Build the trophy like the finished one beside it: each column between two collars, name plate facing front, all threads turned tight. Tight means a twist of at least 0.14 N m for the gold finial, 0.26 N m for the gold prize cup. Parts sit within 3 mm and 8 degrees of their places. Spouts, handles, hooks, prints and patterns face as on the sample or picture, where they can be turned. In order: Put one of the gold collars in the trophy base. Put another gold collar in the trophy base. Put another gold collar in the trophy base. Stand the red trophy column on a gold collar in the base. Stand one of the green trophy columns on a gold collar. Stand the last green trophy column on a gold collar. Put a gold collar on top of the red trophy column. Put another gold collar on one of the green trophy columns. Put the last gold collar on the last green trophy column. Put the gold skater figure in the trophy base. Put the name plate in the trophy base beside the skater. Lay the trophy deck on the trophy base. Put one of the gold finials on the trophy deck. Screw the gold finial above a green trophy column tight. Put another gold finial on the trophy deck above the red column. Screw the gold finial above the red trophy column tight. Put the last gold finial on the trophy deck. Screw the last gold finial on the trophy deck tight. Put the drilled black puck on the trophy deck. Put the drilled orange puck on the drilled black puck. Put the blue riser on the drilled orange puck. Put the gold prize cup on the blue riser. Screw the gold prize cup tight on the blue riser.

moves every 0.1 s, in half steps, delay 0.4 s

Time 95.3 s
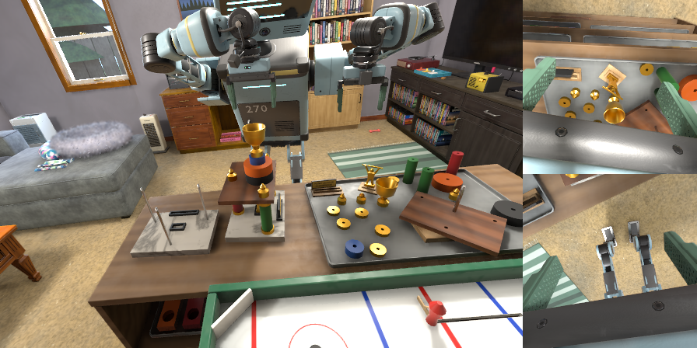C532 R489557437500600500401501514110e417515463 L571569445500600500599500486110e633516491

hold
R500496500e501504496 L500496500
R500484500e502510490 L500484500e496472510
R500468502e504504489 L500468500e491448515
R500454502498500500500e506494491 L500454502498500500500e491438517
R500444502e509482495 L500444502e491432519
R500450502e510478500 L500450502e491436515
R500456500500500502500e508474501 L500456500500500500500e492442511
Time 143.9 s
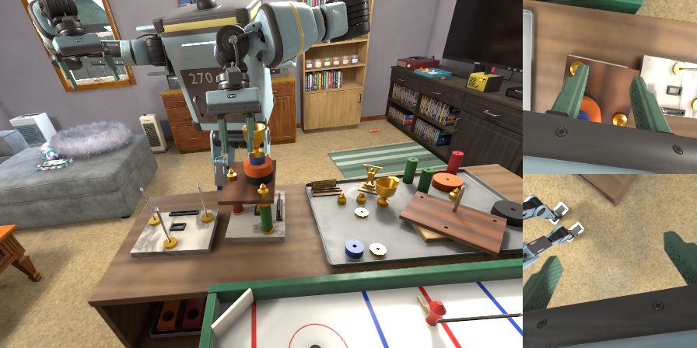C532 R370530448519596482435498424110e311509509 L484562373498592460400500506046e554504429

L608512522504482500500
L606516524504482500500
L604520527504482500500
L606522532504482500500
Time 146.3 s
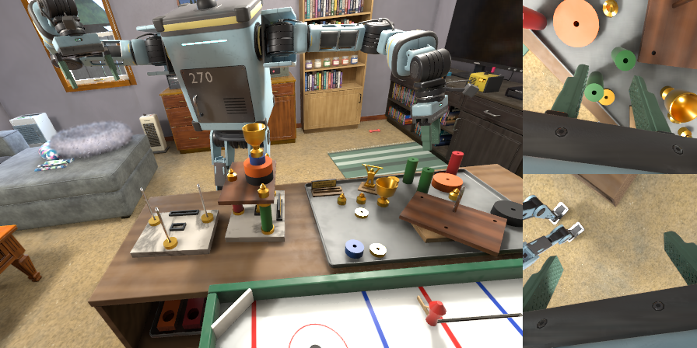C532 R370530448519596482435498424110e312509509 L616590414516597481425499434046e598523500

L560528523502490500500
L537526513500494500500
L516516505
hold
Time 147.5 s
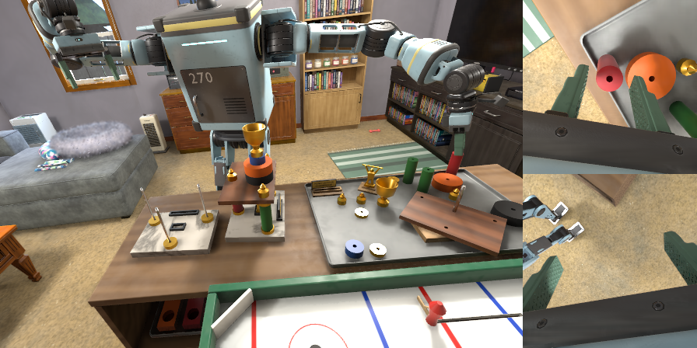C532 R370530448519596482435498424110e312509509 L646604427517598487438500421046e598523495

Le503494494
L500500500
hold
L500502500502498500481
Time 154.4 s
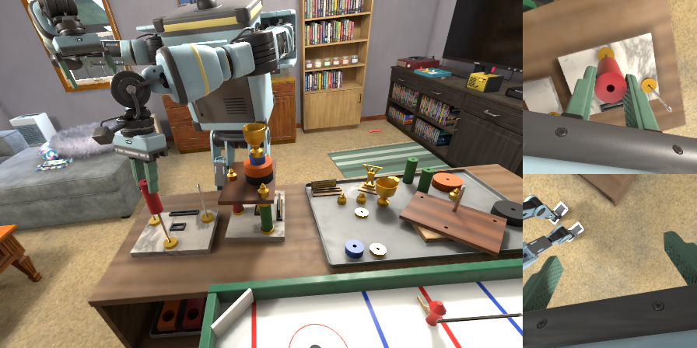C532 R371530448519596482435498424110e312509509 L427578365490598481412500547029e494518421

L500518500
L500540500
L500564502
L500574500
L500578500
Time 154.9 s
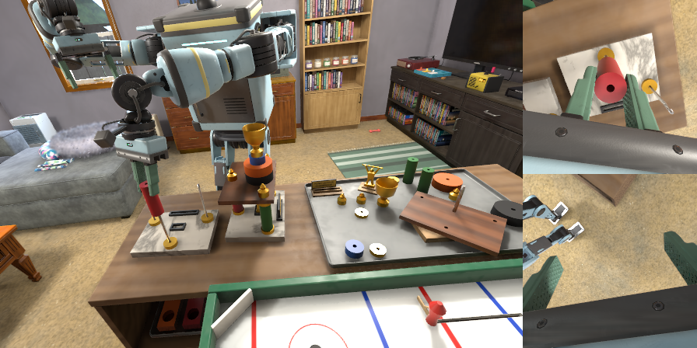C532 R371530448519596482435498424110e312509509 L427579365490598481412500547029e494519421

L500572500e485534511
L500556500
L500536500
L500520500
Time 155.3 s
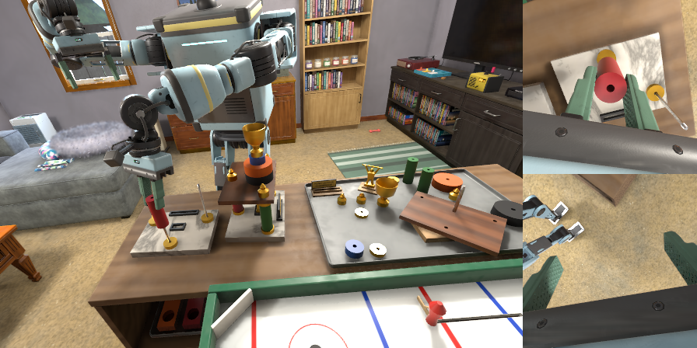C532 R371530448519596482435498424110e311509509 L427591365490598482412500547029e493526422

hold
hold
L500502500500500500511
hold
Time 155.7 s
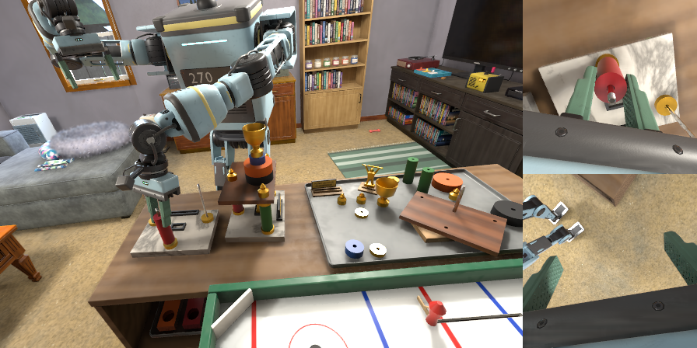C532 R371530448519596482435498424110e312509509 L427603365490598481412500547029e490532424

hold
hold
L500496500
L500478500
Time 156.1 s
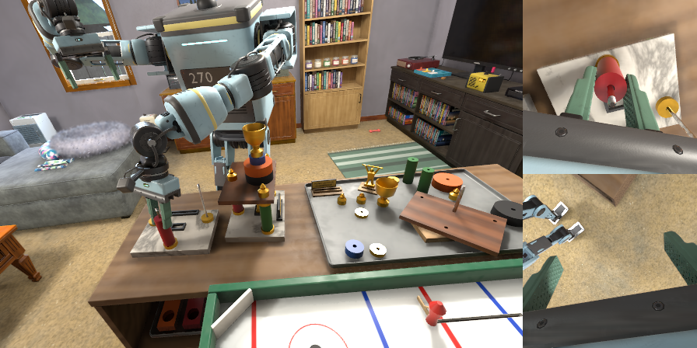C532 R371530448519596482435498424110e312509509 L427604365490598481412500547036e489533424

L502456500
L506432501
L514416499500498500500
L536410499498494500500e556442481
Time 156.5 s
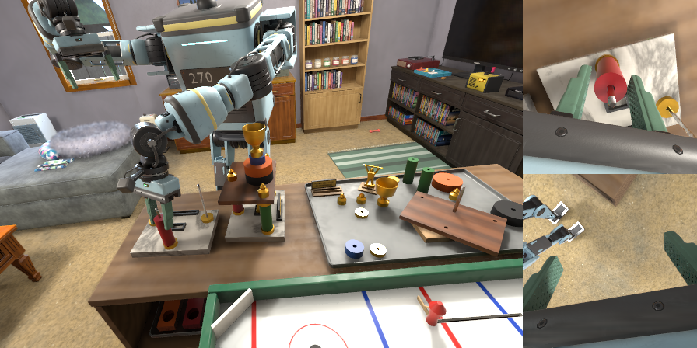C532 R371530448519596482435498424110e312509509 L427604365490598481412500547040e489533424

L560418501498488500500e578444483
L582434503498484502500e594454486
L592448502498482502500e599464493
L600458503498482502500e600470499
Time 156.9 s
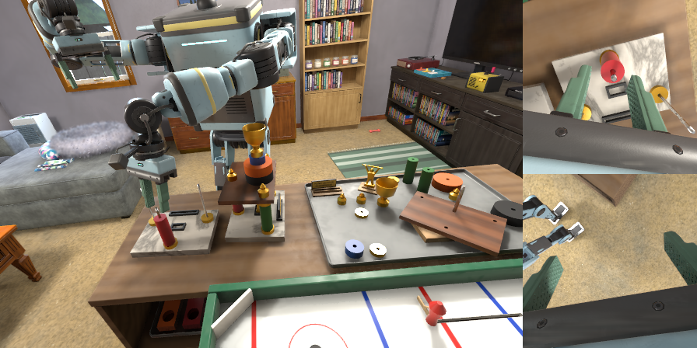C532 R370530448519596482435498424110e312509509 L429588365490598481411500546040e495525421

L600462505500482500504
L602462507498480500500
L604470509498480502500
L606476509498480502500
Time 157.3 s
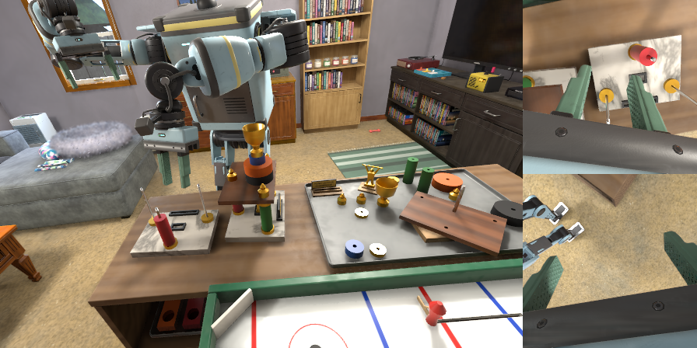C532 R371531448519596482435498424110e312509509 L447575365492597477406501535040e514515419

L605478511498480500500e588484530
L605484513498480500500e585486536
L607490516498480500500e585494540
L607496518496480500500e580502543
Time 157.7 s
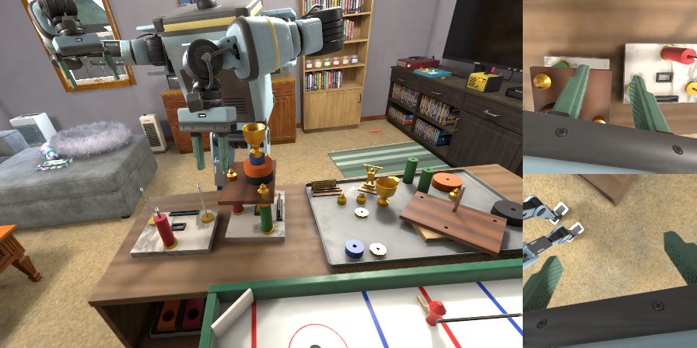C532 R370530448519596482435498424110e312509509 L469567367494597474402500521044e535511421

L607502520496480500500e578506549
L607504520498480500500e574506553
L606512522498480500500e567508554
L604518525498480498500
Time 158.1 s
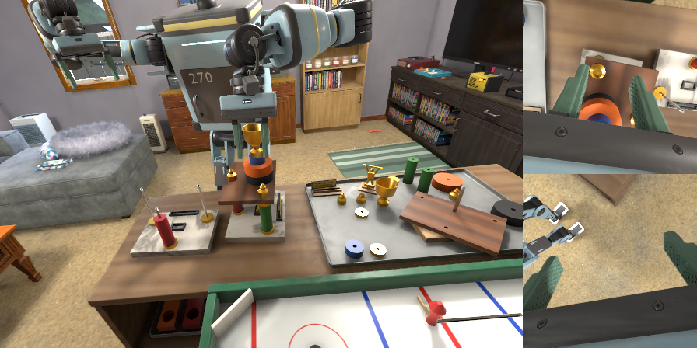C532 R370531448519596482435498424110e312509509 L492564370498596472400500506044e554508429

L602518525496480498500
L602526527498480500500
L600530527498480500500
L600532529496482500500
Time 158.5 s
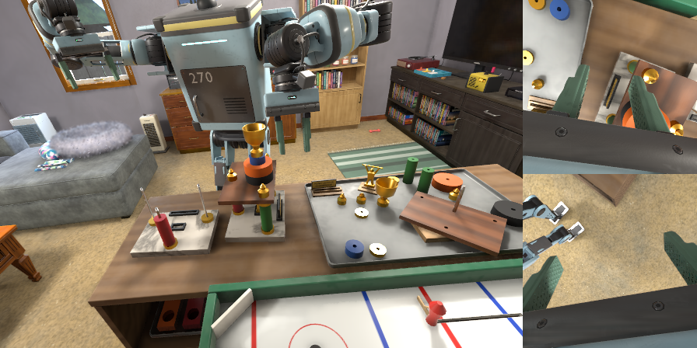C532 R371531448519596482435499424110e312509509 L515566375502595469400500491044e570510440

L598536529496482498500
L598538531498482498500
L596540531498482500500
L596538531496482500500
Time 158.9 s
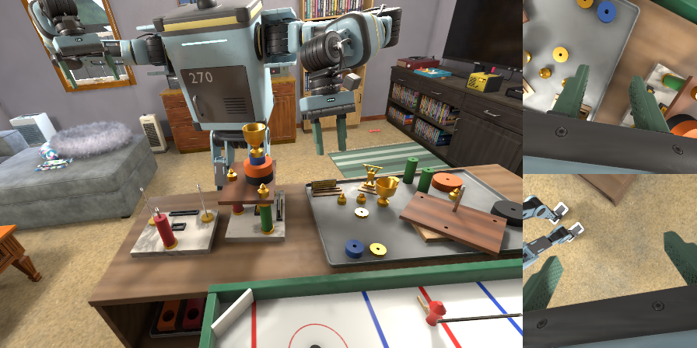C532 R371530448519596482435498424110e312509509 L537572381508594468403500476044e583514454

L598538531496482498500
L598538531498482498500
L596538529498482498500
L596538531496480498500
